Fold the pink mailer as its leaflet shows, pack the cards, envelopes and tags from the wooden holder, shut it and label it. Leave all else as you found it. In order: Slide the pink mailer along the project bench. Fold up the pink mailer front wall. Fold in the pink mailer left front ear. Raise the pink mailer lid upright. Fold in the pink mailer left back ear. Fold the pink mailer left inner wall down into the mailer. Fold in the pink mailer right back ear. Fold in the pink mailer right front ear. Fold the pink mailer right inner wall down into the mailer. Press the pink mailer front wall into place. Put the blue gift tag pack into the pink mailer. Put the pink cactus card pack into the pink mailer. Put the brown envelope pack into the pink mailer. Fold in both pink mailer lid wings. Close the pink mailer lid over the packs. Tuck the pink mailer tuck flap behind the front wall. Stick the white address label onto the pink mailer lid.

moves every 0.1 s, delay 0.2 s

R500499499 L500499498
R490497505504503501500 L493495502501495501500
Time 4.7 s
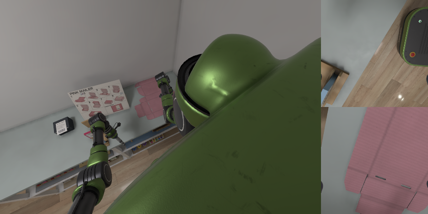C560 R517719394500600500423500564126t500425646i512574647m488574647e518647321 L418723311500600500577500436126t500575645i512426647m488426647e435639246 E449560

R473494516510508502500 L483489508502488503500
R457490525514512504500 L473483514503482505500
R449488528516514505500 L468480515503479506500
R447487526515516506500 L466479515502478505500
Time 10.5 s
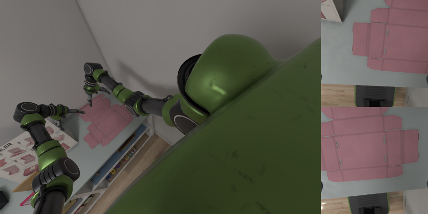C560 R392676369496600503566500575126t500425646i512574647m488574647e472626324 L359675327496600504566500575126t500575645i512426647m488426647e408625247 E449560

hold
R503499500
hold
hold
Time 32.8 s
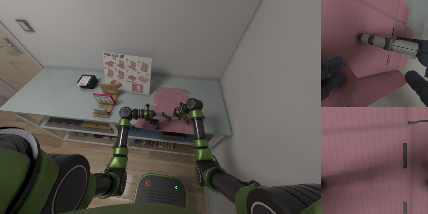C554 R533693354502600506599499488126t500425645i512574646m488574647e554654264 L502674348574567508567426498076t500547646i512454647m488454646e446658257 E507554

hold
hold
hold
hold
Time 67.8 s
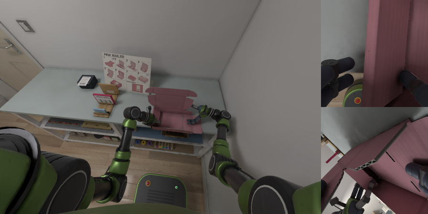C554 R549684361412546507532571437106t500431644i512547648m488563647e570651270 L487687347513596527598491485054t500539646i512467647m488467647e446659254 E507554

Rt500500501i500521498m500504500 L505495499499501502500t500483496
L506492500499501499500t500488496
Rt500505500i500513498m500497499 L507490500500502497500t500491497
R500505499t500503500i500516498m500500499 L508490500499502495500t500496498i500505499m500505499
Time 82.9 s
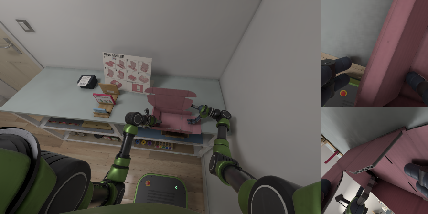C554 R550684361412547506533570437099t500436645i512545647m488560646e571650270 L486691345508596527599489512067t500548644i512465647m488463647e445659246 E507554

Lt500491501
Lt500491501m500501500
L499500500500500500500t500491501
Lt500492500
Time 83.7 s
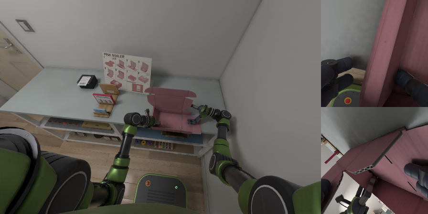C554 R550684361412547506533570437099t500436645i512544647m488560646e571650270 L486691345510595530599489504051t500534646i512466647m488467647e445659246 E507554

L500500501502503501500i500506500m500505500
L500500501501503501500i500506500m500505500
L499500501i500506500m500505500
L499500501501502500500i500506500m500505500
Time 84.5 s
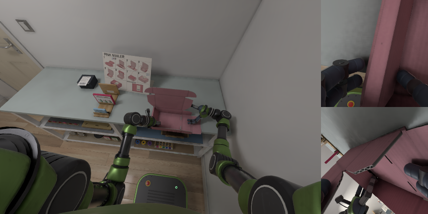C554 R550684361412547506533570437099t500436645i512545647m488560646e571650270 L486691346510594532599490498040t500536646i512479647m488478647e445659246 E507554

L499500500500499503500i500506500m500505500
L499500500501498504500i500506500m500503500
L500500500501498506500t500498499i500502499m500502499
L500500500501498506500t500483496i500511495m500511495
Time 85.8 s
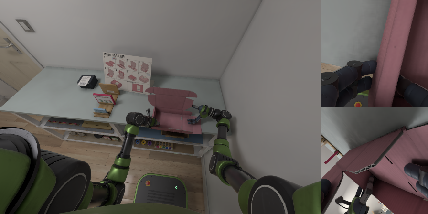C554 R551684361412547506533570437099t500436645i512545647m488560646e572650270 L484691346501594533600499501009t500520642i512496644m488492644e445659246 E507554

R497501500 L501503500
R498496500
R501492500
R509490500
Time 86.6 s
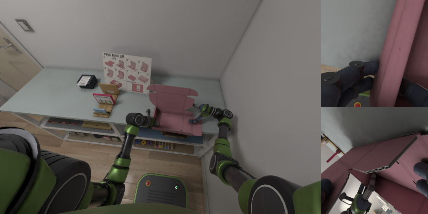C554 R552681361412546506533570437104t500437646i512557647m488560646e572650270 L484692346501594533600498501008t500521642i512499644m488494644e445659245 E507554

Rm500507500
R502499499
hold
hold
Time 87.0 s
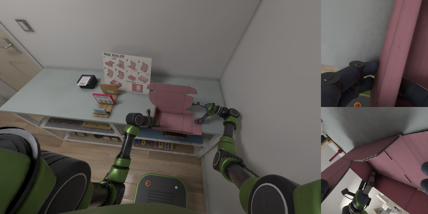C554 R561679361411546506532570437117t500432646i512566647m488567646e576648272 L484692346501594533600498501007t500521642i512498644m488494644e445659245 E507554

R499500499497506497500t500506500i500494500m500493500
R499501497493513495500t500512500i500488500m500487500
R500500491491518493500t500512500i500488500m500488500
R500497484492520493500t500511500i500489500m500488500
R494494475494520492500t500511500i500488500m500488500
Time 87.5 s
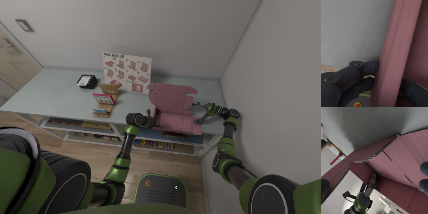C554 R561680361413549509531567433107t500437646i512561647m488561647e574650269 L484692346501594533600498501007t500521642i512498644m488495644e445659245 E507554

R483492469496519492500t500511500i500488500m500488500
R467490470499515490500t500511500i500488500m500488500
R452489477501510489500t500511500i500488500m500488500
R441489487502504488500t500512500i500488500m500488500
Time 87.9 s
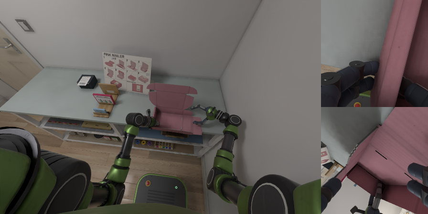C554 R559679355422558524519559421078t500451646i512547647m488547646e565656251 L484692346501594533600498501007t500521642i512498644m488495644e445659245 E507554

R436490496503500488500t500512500i500488500m500488500
R434491503504497488500t500512500i500488500m500488500
R434493508504496488500t500513500i500488500m500488500
R435493511504495488500t500513500i500488500m500488500
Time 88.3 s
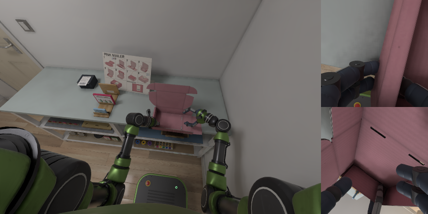C554 R542675350433568531521557420051t500465646i512533647m488533647e556659237 L484692346501594533600498501007t500521642i512499644m488495644e445659246 E507554

R435493513504495488500t500513500i500487500m500488500
R435494514504495488500t500507500i500494500m500495500
R435495515504495488500t500510497i500492498m500493498
R437495517504494488500t500504500i500496500m500497500
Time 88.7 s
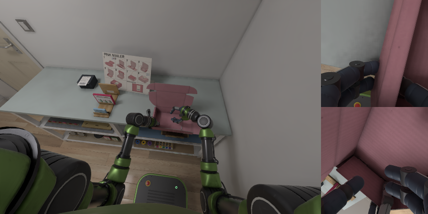C554 R519673354443576531533556424021t500480646i512519647m488519647e555659239 L484692346501594533600498501007t500521642i512499644m488495644e445659246 E507554

R440496517503494489500t500509497i500493498m500494498
R450501514503495492500t500518491i500485494m500485494
R462505509502497494500t500502500i500498500m500499500
R478506504t500507497i500493498m500494498
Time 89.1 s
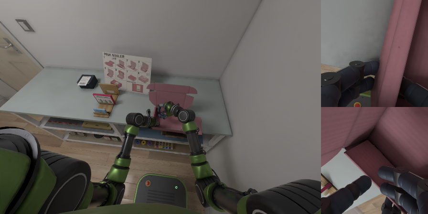C554 R498672360452582530546553429007t500489645i512512646m488513646e552657249 L484692346501594533600498501007t500521642i512499644m488495644e445659246 E507554

Rt500491505i500505503m500505504
R498501500i500505502m500504502
Rm500504502
hold
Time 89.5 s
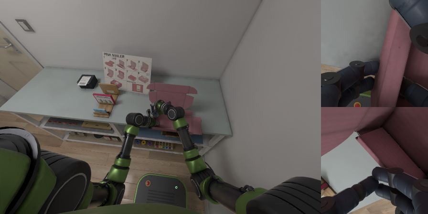C554 R488674363456585530551551431000t500496642i512506645m488507644e549656254 L485692346502594533600498501007t500521642i512499644m488495644e445659245 E507554

hold
Rt500499500
R501499499
R502499499
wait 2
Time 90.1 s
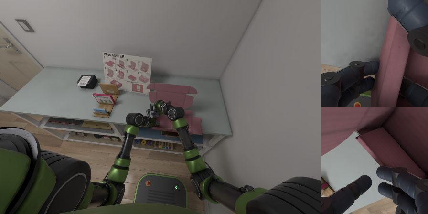C554 R488674363456584531551552431006t500488646i512511646m488511646e549656254 L484692346502594533600498501007t500521642i512499644m488495644e445659246 E507554

hold
R500502499
R499504499
R499506499 L500501499500500501500
R499506499
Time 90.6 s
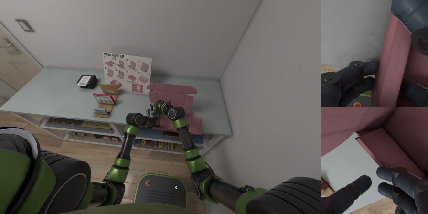C554 R488674363456584531551552431006t500488646i512511646m488511646e549656254 L484692346502594533600498501007t500521642i512499644m488495644e445659246 E507554

R500508499 L500501499500500502500
R500510499 L500501499500500503500
R500511500i500504503 L500501499501500504500
R500512500i500507504 L500501499501500505500
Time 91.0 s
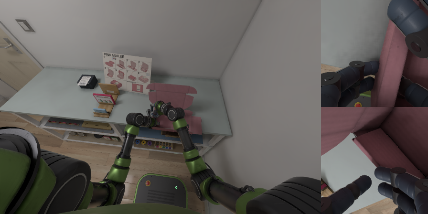C554 R488675363456584531551552431005t500488646i512509645m488511646e549656254 L484692346501594533600499501007t500521642i512499644m488495644e445659246 E507554

R499512501i500509505
R499512501i500512506 L500502499500500503500
Ri500514507m500504502
Ri500516508m500505503
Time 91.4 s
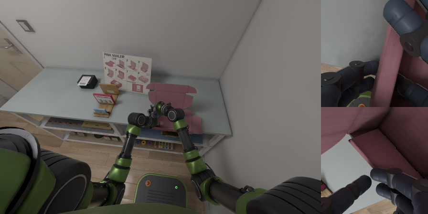C554 R488677363456584531551552431001t500488646i512503643m488508645e549657254 L484692347496594534600504501007t500521642i512498644m488495644e445659247 E507554

Ri500518508m500506503 L500502499499500501500
Ri500520508m500507503
Ri500522508m500508503
Ri500523509
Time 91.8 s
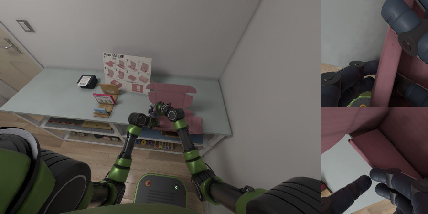C554 R488677363456584531551552431001t500488646i512503643m488508646e549657254 L484692347495594535600505501007t500521642i512498644m488495644e445659247 E507554

R498511501i500525509m500508503
R498510501i500526509
R498512501i500527509m500508503
R498514501i500528509m500508502
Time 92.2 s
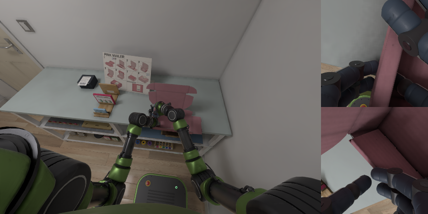C554 R488676363456584531551552431002t500488646i512505644m488510647e549657254 L484692347494594534600506501007t500521642i512498644m488495644e445659248 E507554

R499517500i500529508
R499520500i500530508m500507501
R499522500i500531508
R498522501i500533509
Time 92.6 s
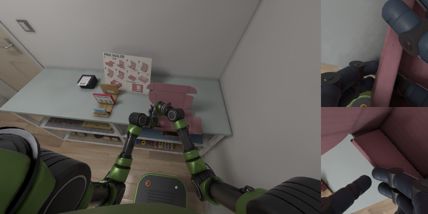C554 R488676363456584532550553432003t500488646i512505644m488511647e549657254 L484692347494594534600506501007t500521642i512498644m488495644e445659248 E507554

R498522501i500535510 Lt500478491i500520487
Ri500537510m500510503
Ri500538510
Ri500539510m500511504
Ri500540510
R498520501i500541509m500512504
R499515501i500542509
R500508500499500500500i500543509m500512504
R501500499500500500500m500512504
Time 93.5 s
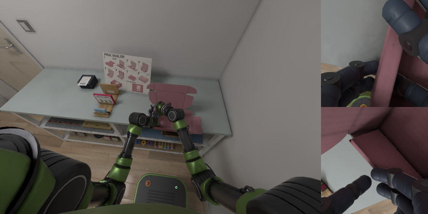C554 R488677363456584532550553432002t500488646i512504643m488509646e549657254 L484692347494594535600506501007t500521642i512498644m488495644e445659248 E507554

R503493498i500542508
R506486497502499499500i500541506
R511481498504499496500m500501500
R520475502511497490500i500498499m500494498
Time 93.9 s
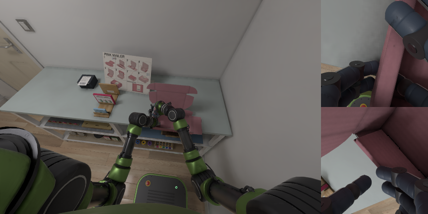C554 R489674363456584533550553432011t500488646i512513648m488518649e549657253 L485692346494594534600506501007t500521642i512499644m488495644e445659247 E507554

R530474503518494483500i500472496m500491497
R539477501523491477500i500469495
R544482497526489472500i500480496
R546488490525487469500i500490497
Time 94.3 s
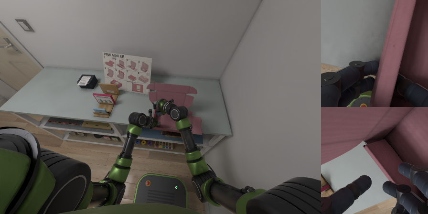C554 R493668363461584538556554437023t500488646i512538652m488517649e550657252 L485692346494594534600506501007t500521642i512499644m488495644e445659246 E507554

R546494483522485467500
R543500479519483466500
R540504478517482465500
R535507480517480465500
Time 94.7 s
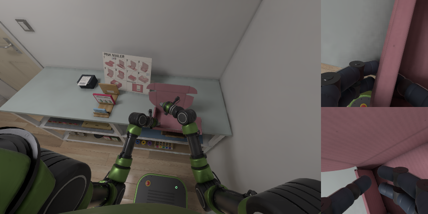C554 R511662361485579560583543464007t500488646i512512647m488512647e553658243 L485692346494594534600506501007t500521642i512498644m488495644e445659246 E507554

R530507483516479466500
R524505488517478467500
R520502493517478468500
R515499498519477469500
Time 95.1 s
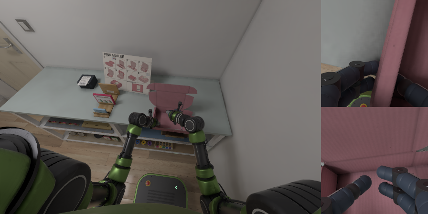C554 R524664354500568573599509491007t500488646i512511647m488512647e556659232 L485692346494594534600506501007t500521642i512498644m488495644e445659247 E507554

R511496501519476470500
R507493503520475471500
R504491504521475471500
R500490504521475472500
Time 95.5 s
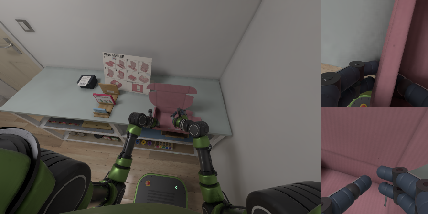C554 R530664353501550587594471516007t500488646i512511647m488512647e556658227 L485692346494594534600506501007t500521642i512498644m488495644e445659247 E507554

R498489504522475473500
R495489503522475473500
R494489502522474473500
R493490501522474473500
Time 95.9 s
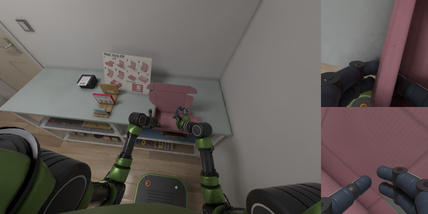C554 R530661355489532594575440529007t500488646i512511647m488512647e556658225 L485692346494594534600506501007t500521642i512498644m488495644e445659247 E507554

R492491500522474473500
R492493498522474474500
R491494496522474474500
R492496495521474473500
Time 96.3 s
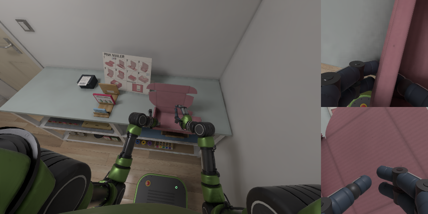C554 R528657356467514593541413528007t500488646i512511647m488512647e556658226 L485692346494594534600506501007t500521642i512498644m488495644e445659247 E507554

R493498494521474473500
R495501493521474472500
R497504492521474472500
R500507491521474472500 Lm500521487
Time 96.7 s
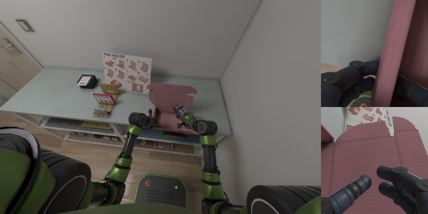C554 R524655354440506580500400508007t500488646i512511647m488512647e555658229 L485692346494594534600506501007t500521642i512498644m488495644e445659247 E507554

R502509491520474472500
R506511492520474472500
R508512492519475471500
R511514493518476471500
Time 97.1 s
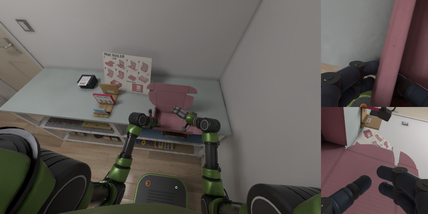C554 R523657351421513560469407479007t500488646i512511647m488512647e555659232 L485692346494594534600506501007t500521642i512498644m488495644e445659247 E507554

R513515493517477472500
R516515494516478474500
R518514496515479475500
R518513498513481476500
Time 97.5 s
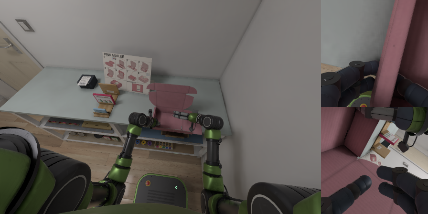C554 R526662348414531540451429449007t500488646i512511647m488512647e556659236 L484692346494594534600506501007t500521642i512499644m488495644e445659247 E507554

R519513499512483478500
R520512499511484479500
R521511499510485480500
R521510500509485480500
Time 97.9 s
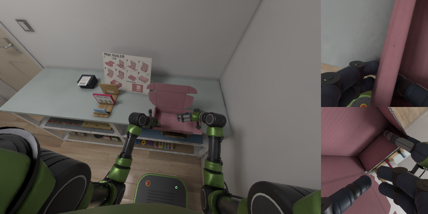C554 R532667347417548527449451430007t500488646i512511647m488512647e556658239 L484692346494594534600506501007t500521642i512498644m488495644e445659246 E507554

R521510501509486481500
R522508503508487482500
R522507503508488482500
R522507504508488482500
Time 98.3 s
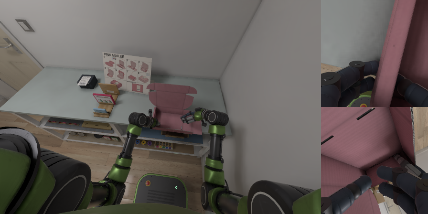C554 R540672347428566518455474415007t500488646i512511647m488512647e557658242 L484692346494594534600506501007t500521642i512498644m488495644e445659246 E507554

R521507503507488483500
R515505502505492488500
hold
hold
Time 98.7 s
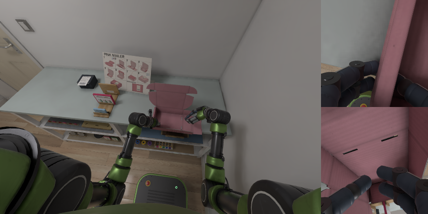C554 R547674348439578516463489408007t500488646i512511647m488512647e558658244 L484692346494594534600506501007t500521642i512498644m488495644e445659246 E507554

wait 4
R499499499
hold
hold
hold
R500500499t500499500i500501500
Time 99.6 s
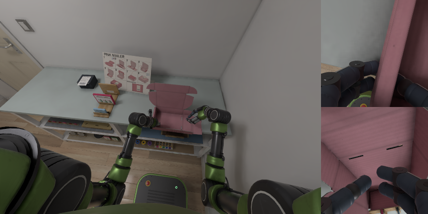C554 R550675349445582515467495406007t500488646i512511647m488512647e558658244 L484692346494594534600506501007t500521642i512498644m488495644e445659246 E507554

Rt500486504i500514504m500513504
Rt500456504i500543504m500544504
Rt500433495i500567495m500570494
Rt500429480i500567485m500568484
Rt500449476i500552479m500547481
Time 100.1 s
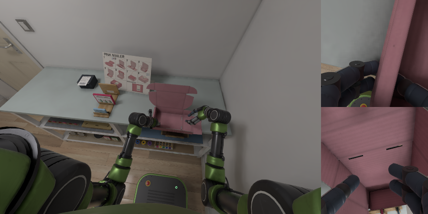C554 R550675348445582515467495406059t500461651i512537652m488537652e558658244 L484692346494594534600506501007t500521642i512498644m488495644e445659246 E507554

Ri500530482m500528482
Rt500489491
hold
R499500499500499501500
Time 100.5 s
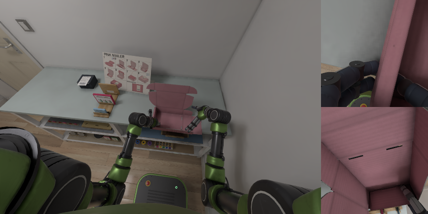C554 R550675348445582515467495406126t500399629i512599632m488597633e558658244 L484692346494594534600506501007t500521642i512498644m488495644e445659246 E507554

R496503500501498505500
R492507501502497509500
R489509502502497512500
R488510502502497513500
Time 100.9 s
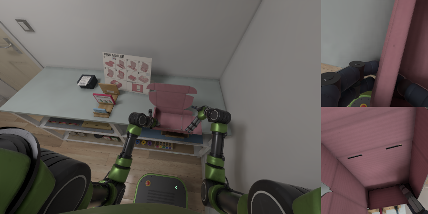C554 R549676349442580514469494405126t500399628i512602629m488600630e558658244 L484692346494594534600506501007t500521642i512499644m488495644e445659246 E507554

R488510502502497512500 Lt500479492i500520487m500522486
R489510501502498510500
R489510501501499507500
R488509501501499504500
